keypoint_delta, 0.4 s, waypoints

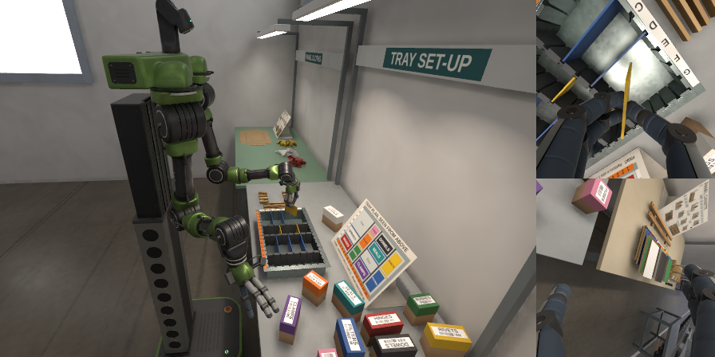R -8 656 485, 49 63 -60, 40 -77 -49, 126, tips 0 -75 146, 12 74 147, -12 74 147. L 148 784 1240, 1 100 -4, 66 2 75, 0, tips 0 7 145, 12 -7 146, -12 -7 147. Base. Camera 1791, 1 45 89, 100 -2 0

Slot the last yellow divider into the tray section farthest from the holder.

R500500500500500499500500499t500500500i500500500m500500500 L505501345493500494484498504t500477486i500520489m500521489 B500500500
